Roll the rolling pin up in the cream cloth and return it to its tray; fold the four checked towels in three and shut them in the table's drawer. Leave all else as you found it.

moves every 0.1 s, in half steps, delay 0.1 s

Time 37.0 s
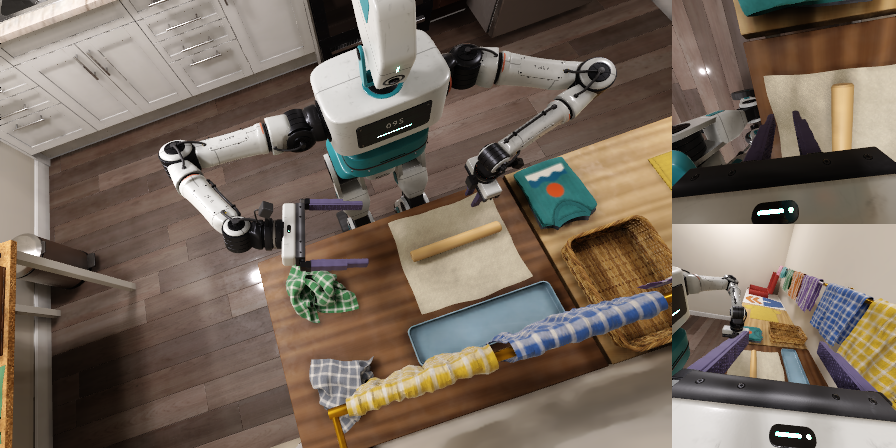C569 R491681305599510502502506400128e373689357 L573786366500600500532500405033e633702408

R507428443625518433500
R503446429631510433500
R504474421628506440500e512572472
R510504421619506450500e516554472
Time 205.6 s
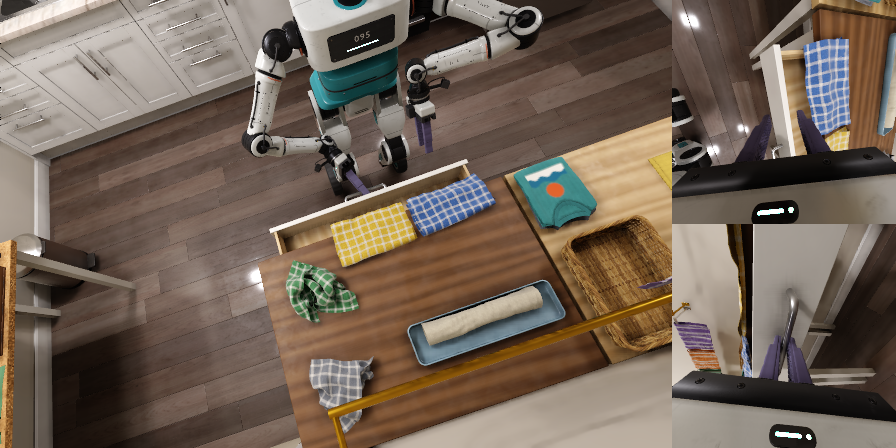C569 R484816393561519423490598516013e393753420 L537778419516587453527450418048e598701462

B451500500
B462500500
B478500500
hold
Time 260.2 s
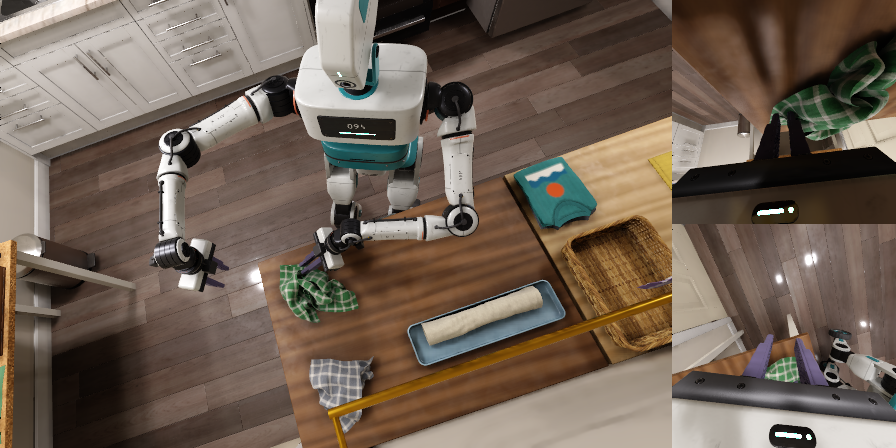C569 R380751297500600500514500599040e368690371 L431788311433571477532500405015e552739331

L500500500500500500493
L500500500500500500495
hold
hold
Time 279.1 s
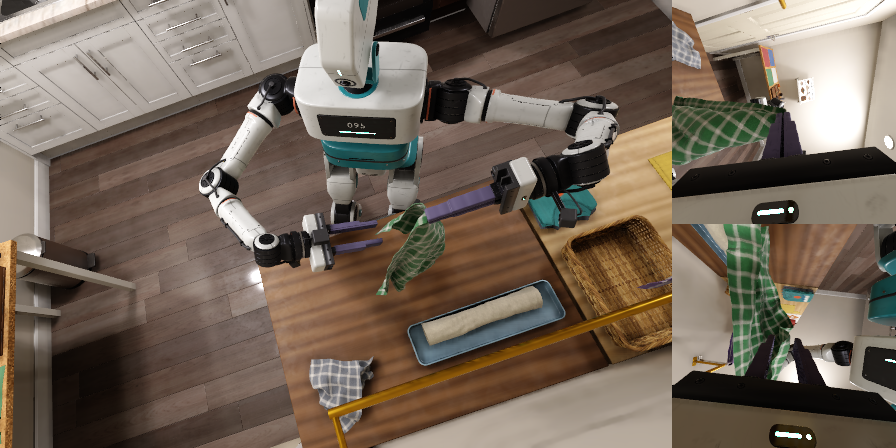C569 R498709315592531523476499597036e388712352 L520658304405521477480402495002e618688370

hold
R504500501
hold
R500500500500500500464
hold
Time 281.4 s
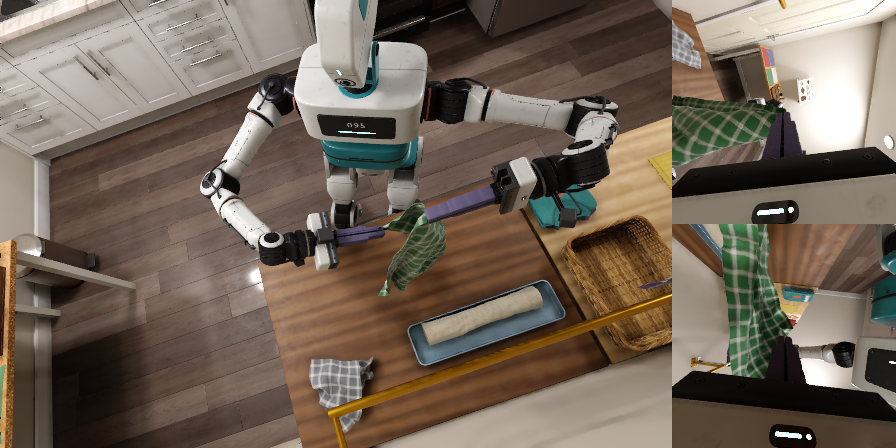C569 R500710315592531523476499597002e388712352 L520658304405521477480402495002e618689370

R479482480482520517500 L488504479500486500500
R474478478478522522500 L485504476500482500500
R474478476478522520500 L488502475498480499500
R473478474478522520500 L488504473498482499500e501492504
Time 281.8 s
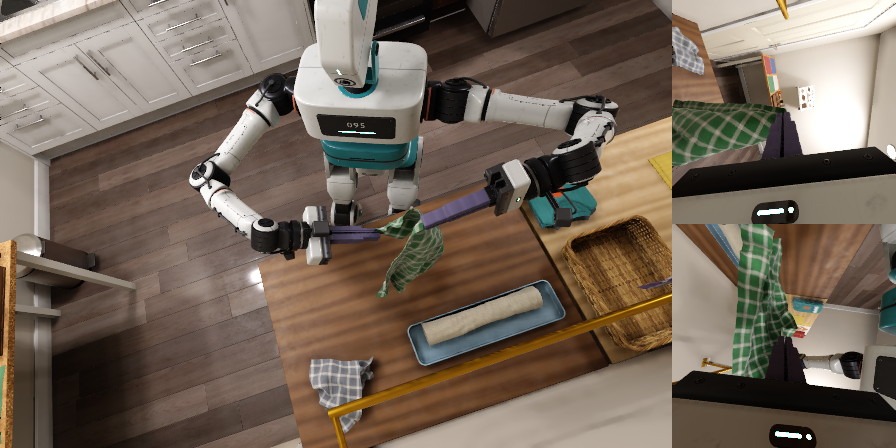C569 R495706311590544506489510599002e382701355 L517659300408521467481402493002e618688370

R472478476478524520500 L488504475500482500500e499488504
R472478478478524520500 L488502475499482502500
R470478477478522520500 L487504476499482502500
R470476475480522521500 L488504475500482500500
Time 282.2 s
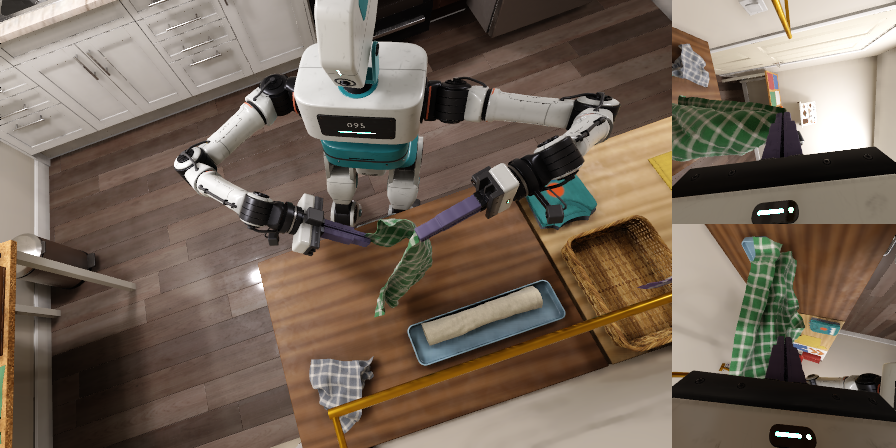C569 R489701306581555482504525597002e378690360 L515660294413520455482402491002e618686370

R470476475480524521500 L488504475498482499500
R470474477478524522500 L488504475498482499500
R470474477478522522500e499446521 L489504477500482500500
R470474477478522520500e502448520 L489504477500482500500
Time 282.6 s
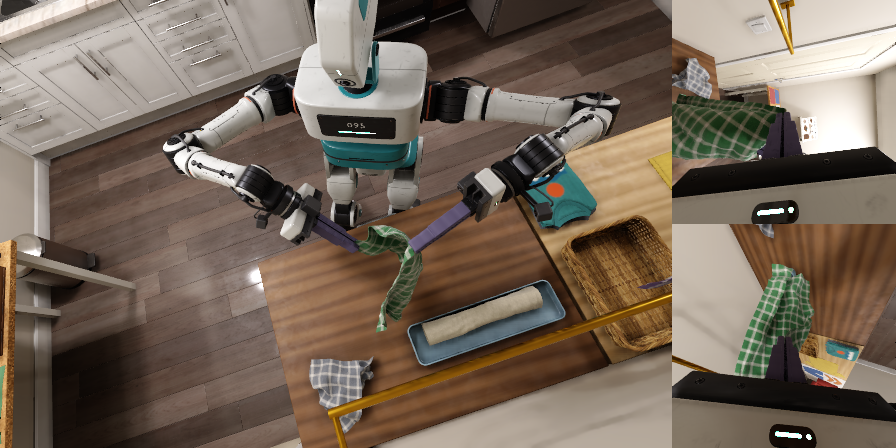C569 R483696300567563460514542590002e377678364 L512661288420520443483402489002e616683369

R468474476478524520500e504454518 L489504475499482502500
R467474478478524520500e509456516 L488504475500482500500
R469472479478522520500 L489502475498482499500
R467472478480522521500 L489504477500482500500
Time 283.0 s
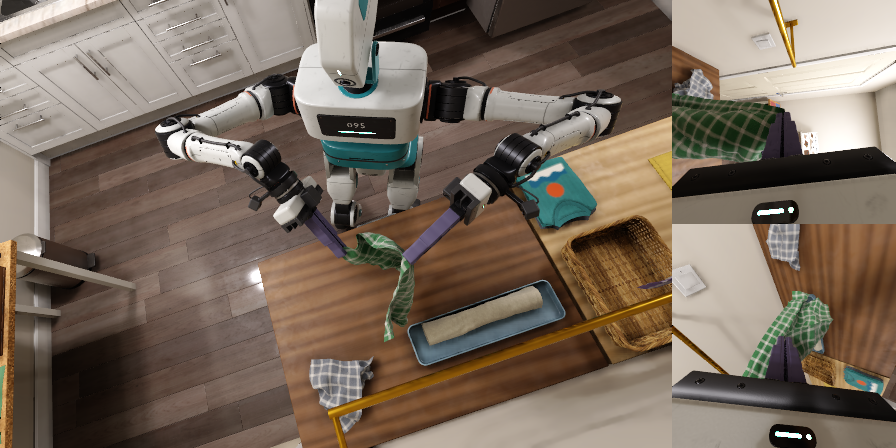C569 R476690295549563440522558578002e379669368 L509662283428520433485402487002e614679367

R467472478480522521500 L489504477499480502500
R469470479478522522500 L489504475500480500500e483470488
R467470478478524522500 L489502477500482500500e481470487
R467470480478524520500 L489504477500482500500e478474484
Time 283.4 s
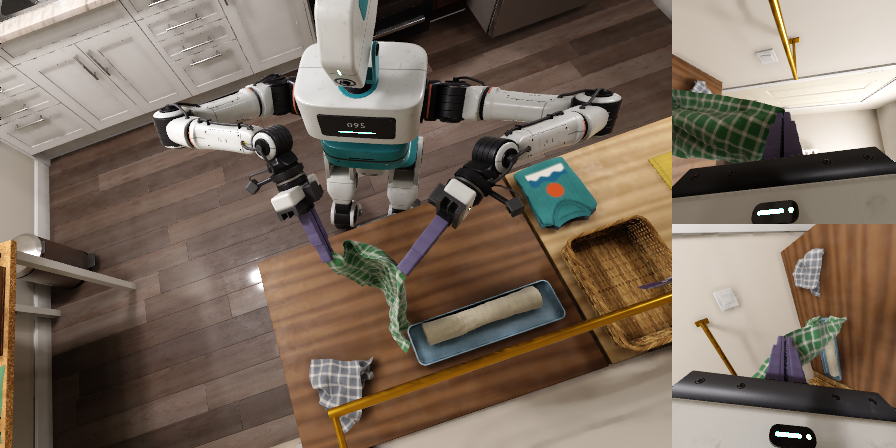C569 R469684291528558424523573564002e383661369 L507662278438519424487402485002e610673364

R467470480478522520500 L489504475497482501500e477478481
R469468481478522520500 L489504475497482501500
R468466483478524520500 L491504478500482500500
R468468483478524522500 L491502478500482500500
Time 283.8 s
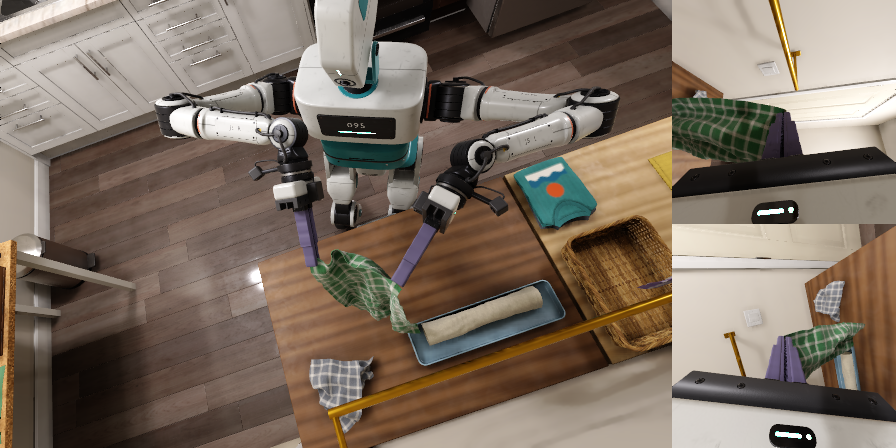C569 R462677286506547412521586547002e388655370 L504663273449518416490402485002e605668359

R468466483478522522500 L489502477499482502500
R468466483478522520500 L489504477499482502500
R467468485478524520500 L491504478500482500500
R467466485478524520500e535476502 L491504478500482500500
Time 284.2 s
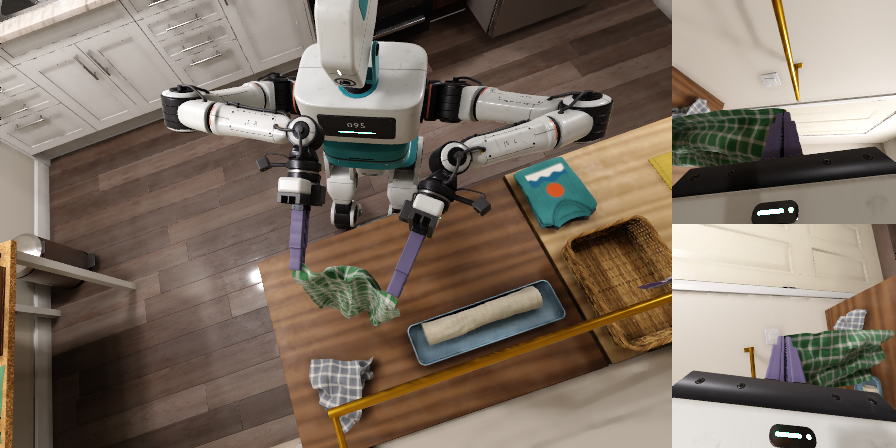C569 R455670282484532407513595530002e396650370 L502664268461518410493402484002e597663354

R470466488481520519500 L490504480499482502500
R483480494487512513500 L494502487
R494494498
hold
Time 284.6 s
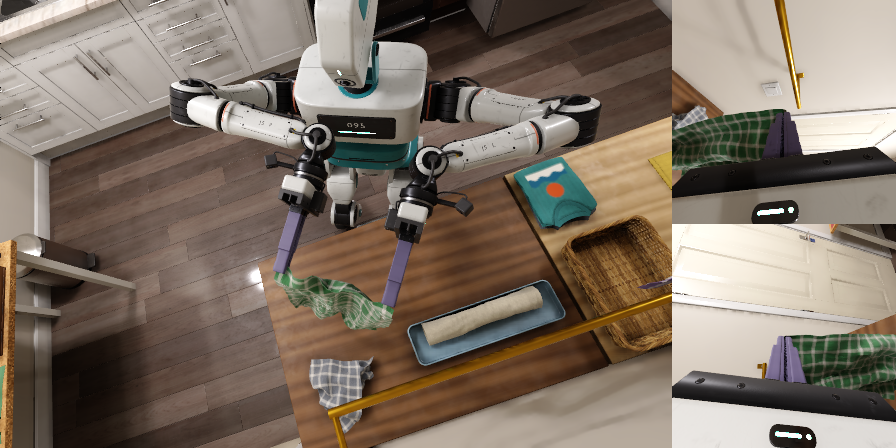C569 R450664280469518407505598517002e400647370 L501665264470517406495402483002e592661351

R500500500
hold
hold
hold
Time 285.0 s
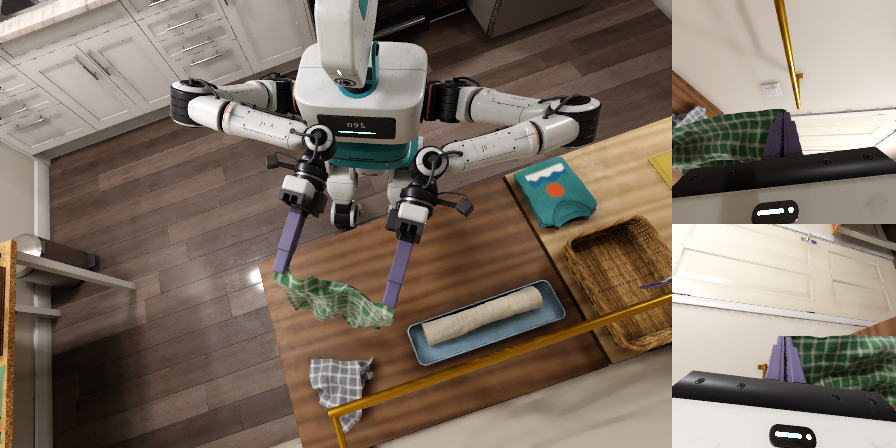C569 R450664280469518407505598517002e400647370 L501665264469517406495402483002e592661351

L499502502
hold
hold
hold
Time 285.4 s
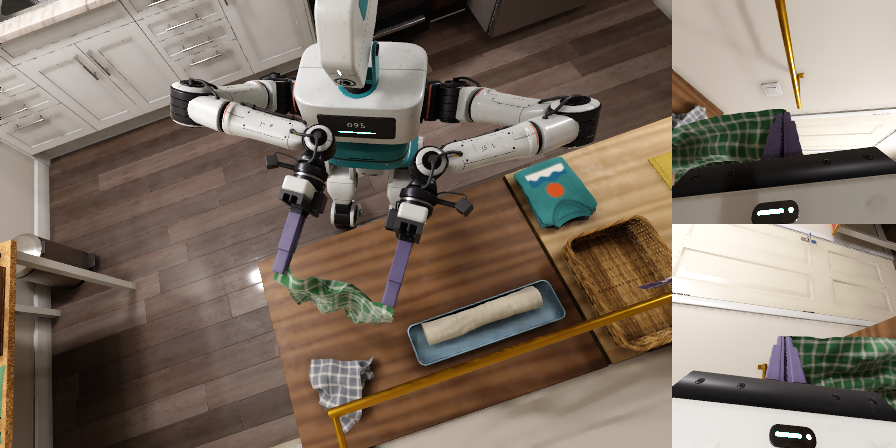C569 R450664280469518407505598517002e400647370 L501665264469517406495402483002e592661351

hold
hold
hold
B499500504
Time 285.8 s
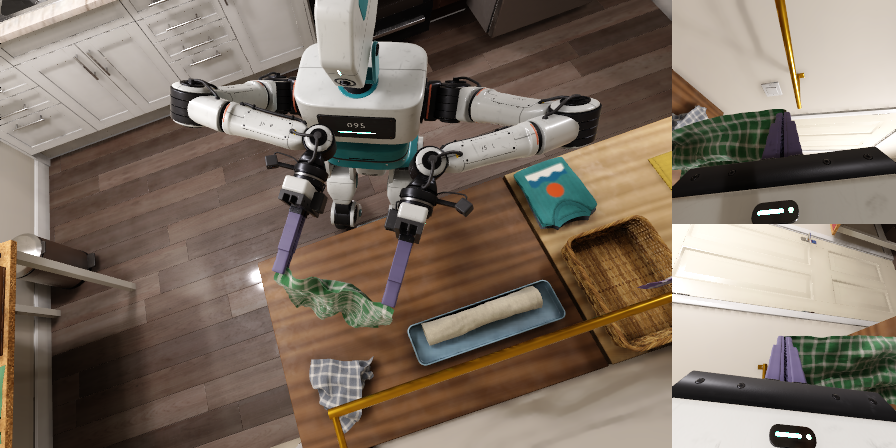C569 R450664280469518407505598517002e400647370 L501665264469517406495402483002e592661351

B497500515
B494500528
R504498501 L504498501 B492500540
B490499551
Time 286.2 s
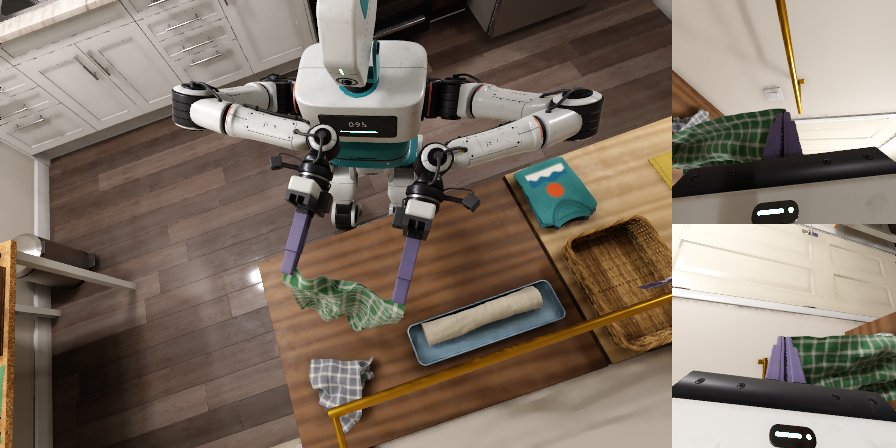C569 R458664280475518405504598518002e404647365 L510665267475517405496402483002e598661361

R504500501 L502500501500498500500 B488499561
R502500501 L502500501 B486499568
B485499573
R502498501 B485499575
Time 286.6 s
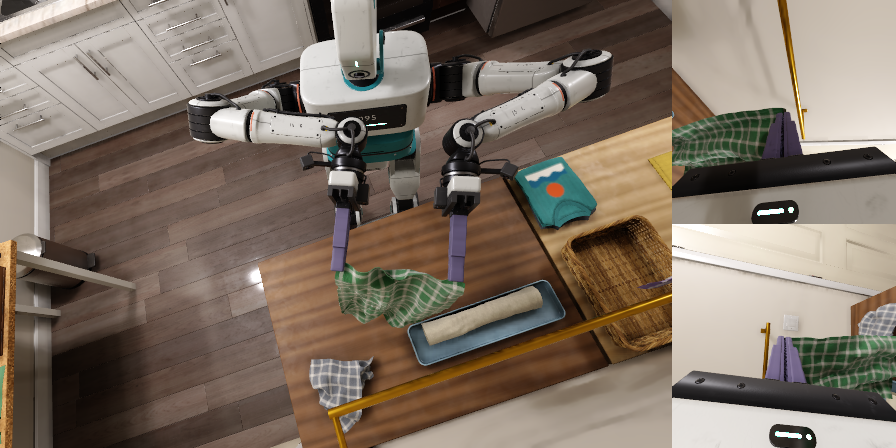C569 R486664282493518402501598518002e418647355 L539665279494517402499402483002e608661390

B485499575
B486499573
B487499568
B488499561
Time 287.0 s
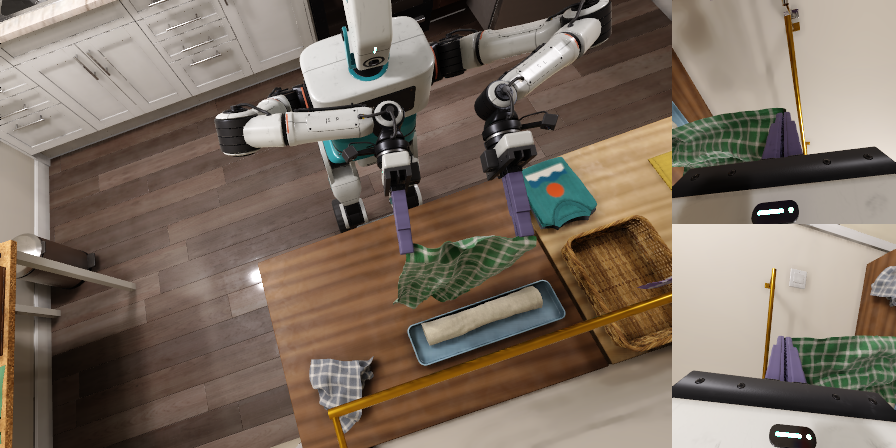C569 R518664291515518403497598518002e435647347 L571665300516517403503402483002e612661423

B490500552
R498500499 L498500499 B492500541
B494500529
R497502497 L497500497 B497500516
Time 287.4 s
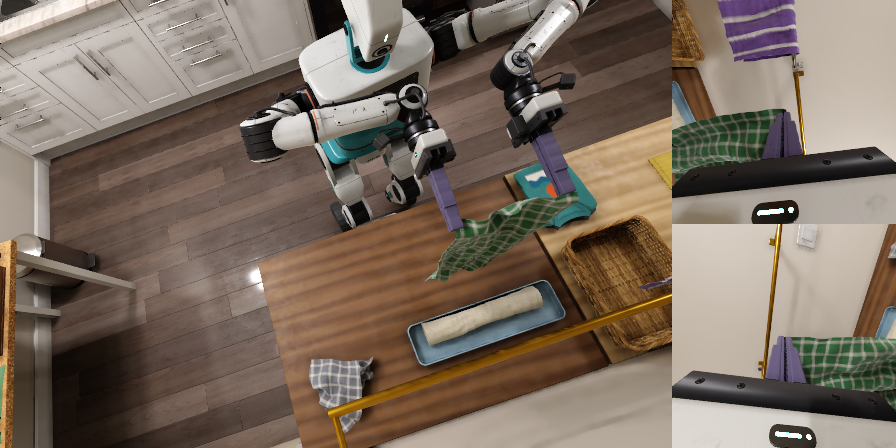C569 R537664301530518406494598517002e445647344 L588665318530517406506402484002e611661443

R494500498 L495500496
hold
hold
hold
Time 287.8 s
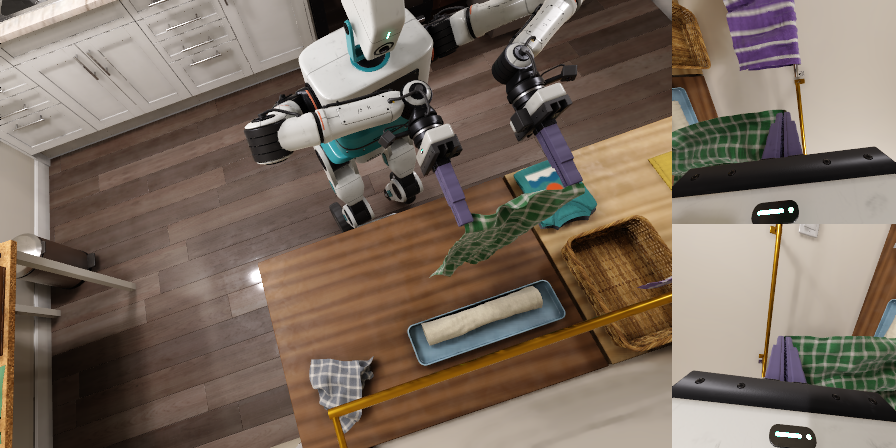C569 R538664302531518407494598517002e445647344 L589665319532517407506402483002e611661443

hold
hold
hold
hold
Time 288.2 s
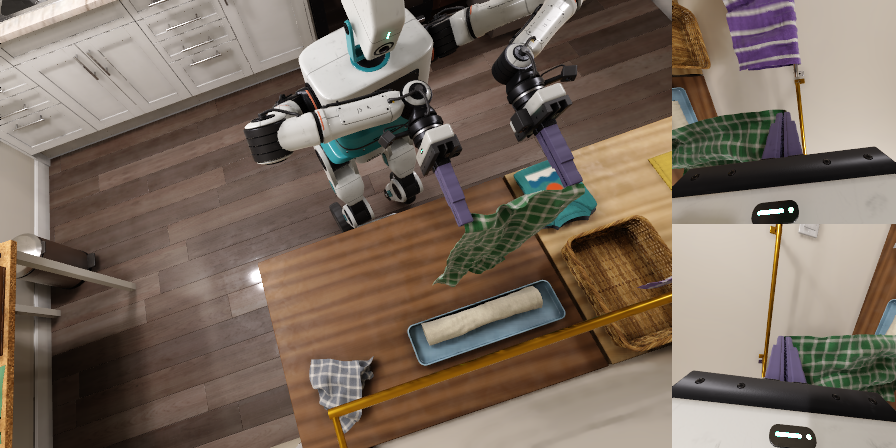C569 R539664302531518407494598517002e445647344 L589665319532517407506402484002e611661443

hold
hold
hold
hold
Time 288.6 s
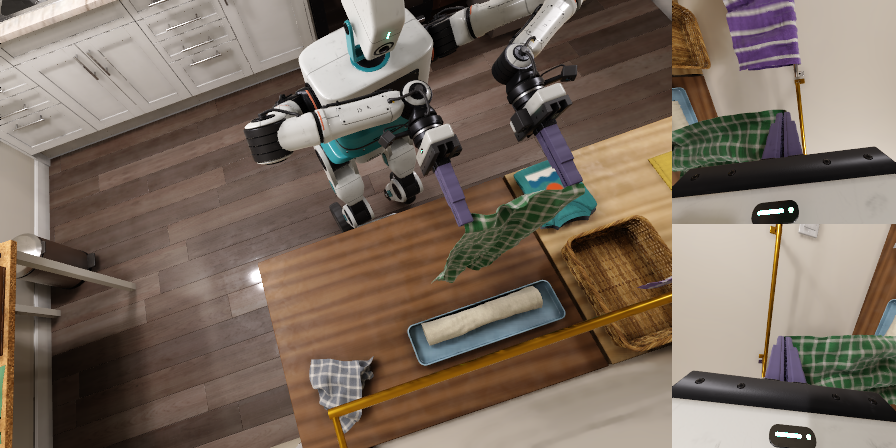C569 R539664302531518407494598517002e445647344 L589665319532517407506402484002e611661443

hold
hold
hold
hold
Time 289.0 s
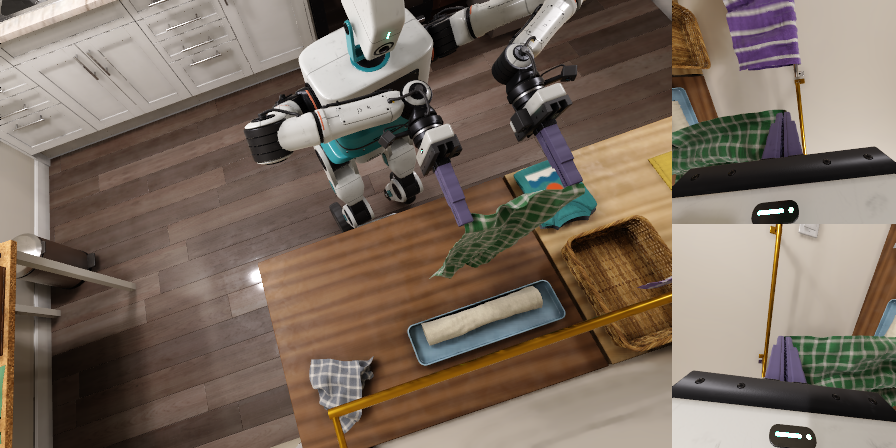C569 R539664302531518407494598517002e445647344 L589665319532517407506402484002e611661443

hold
hold
hold
hold
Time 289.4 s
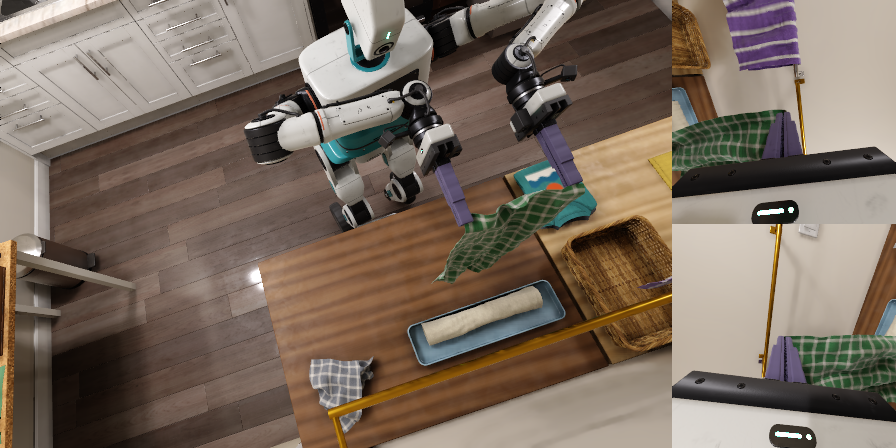C569 R539664302531518407494598517002e445647344 L589665319532517407506402484002e611661443

hold
hold
hold
hold
